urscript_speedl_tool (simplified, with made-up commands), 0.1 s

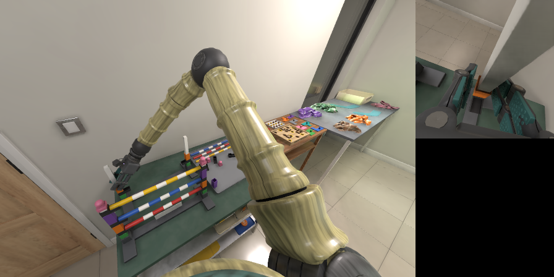R -452 581 437, -57 71 -42, -59 0 81, 38. Base. Camera 744, 0 57 82, 100 0 0

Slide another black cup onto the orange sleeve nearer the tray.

speedl(in_tool([0.003, 0.001, -0.155, 0.00, 0.00, 0.00]), a=5)
rq_move(168)
set_base([0.000, 0.000, 0.00])
